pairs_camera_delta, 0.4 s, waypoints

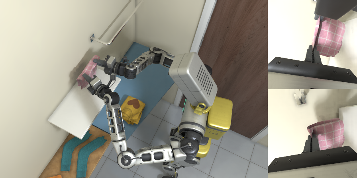R -203 -147 1276, -89 -29 35, 14 56 82, 3. L -249 -64 1230, -69 -53 49, 15 56 82, 3. Base. Camera 1554, 0 -50 -86

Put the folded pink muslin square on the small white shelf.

R: position x=-46 y=+1 z=+18 rotation rx=-0.8 ry=+2.6 rz=+1.7 grip=+2 | L: position x=-51 y=+0 z=+18 rotation rx=-0.9 ry=+2.6 rz=+1.9 grip=-1 | base forward=+0 left=+0 turn_left=+0.0
